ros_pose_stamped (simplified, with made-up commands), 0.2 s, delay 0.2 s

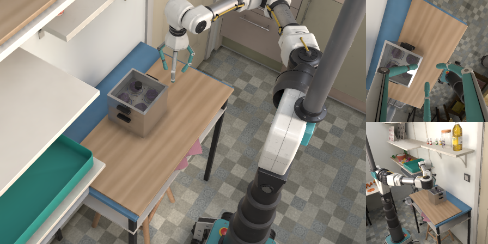R 460 -251 275, -1 0 -100, -97 23 1, 60, tips 0 -37 199, 31 18 200, -31 18 200. Base. Camera 53 949 1640, 17 -58 -79, -92 -38 8
pose: {position: {x: 0.4597, y: -0.2513, z: 0.2754}, orientation: {x: 0.619, y: -0.785, z: -0.004, w: 0.003}}
gripper: {position: 0.0600}
thumb: {thumb_x: 0.0000, thumb_y: -0.0365, thumb_z: 0.1993}
index: {index_x: 0.0314, index_y: 0.0179, index_z: 0.2000}
middle: {middle_x: -0.0315, middle_y: 0.0184, middle_z: 0.1997}
base: {forward: 0.0000, left: 0.0000, turn_left: 0.000}

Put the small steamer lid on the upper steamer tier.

finished: true
